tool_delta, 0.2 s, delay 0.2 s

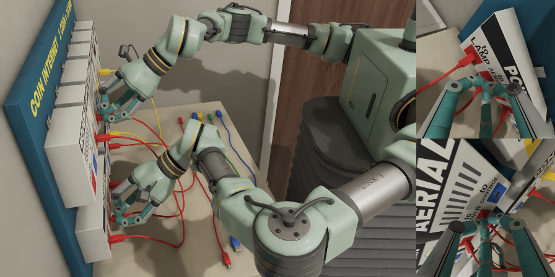R -228 392 646, -73 66 -18, 64 75 16, 3, tips 0 -4 143, 12 5 145, -11 5 146. L -191 548 491, -72 66 -19, -64 -75 -16, 1, tips 0 0 141, 11 -5 145, -11 -5 145. Base. Camera 1504, 0 58 81, 100 0 0

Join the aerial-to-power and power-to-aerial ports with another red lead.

R500500500500501500497t500499500i501500500m499501500 L500500502497501500499t500501500i501500500m500499500 B500500500
